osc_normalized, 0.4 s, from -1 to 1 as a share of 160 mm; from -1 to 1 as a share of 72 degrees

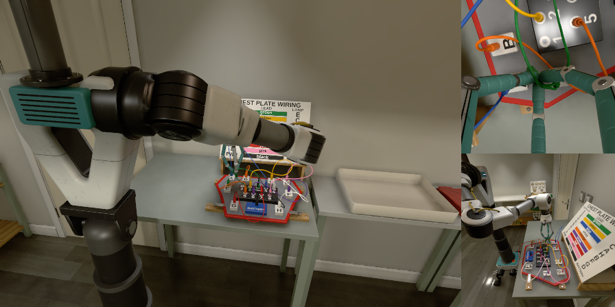R 543 -254 966, 9 -8 -99, -73 68 -12, 2, tips 0 -7 199, 7 4 200, -6 4 199. Base. Camera -415 -365 1549, 88 12 -46, 14 -99 2

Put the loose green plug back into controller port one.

[-0.002, 0.001, 0.009, 0.000, 0.000, 0.000, 0.99, 0.000, 0.000, 0.000, 0.000, 0.000, 0.000, 0.000, 0.000, 0.000, 0.000, 0.000, 0.000]
